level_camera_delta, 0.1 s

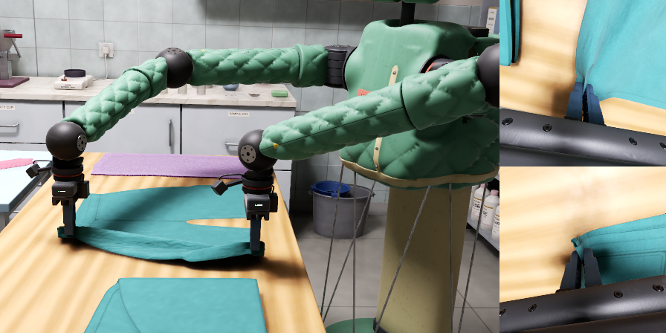R -398 540 1275, 0 100 -4, -6 4 100, 7. L 31 521 1183, 0 100 -3, -6 3 100, 4. Base. Camera 1375, 1 28 96, 100 -4 0

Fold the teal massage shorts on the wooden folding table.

R499487504497500500501 L500475508497500500496 B500500500
